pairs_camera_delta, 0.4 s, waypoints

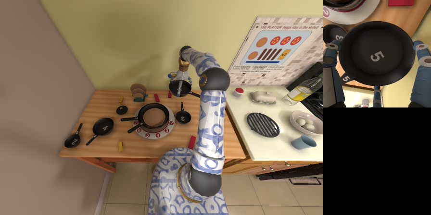R 139 -155 808, 0 61 79, 23 -77 59, 142, tips 0 -90 142, 78 45 141, -76 44 143. Base. Head 0 52. Camera 707, 0 -62 -78

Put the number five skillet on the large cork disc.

position x=-57 y=+35 z=-41 rotation rx=+0.0 ry=+10.6 rz=+13.4 thumb thumb_x=+0 thumb_y=+30 thumb_z=+8 index index_x=-41 index_y=-23 index_z=+9 middle middle_x=+40 middle_y=-25 middle_z=+8 | base forward=+0 left=+0 turn_left=+0.0
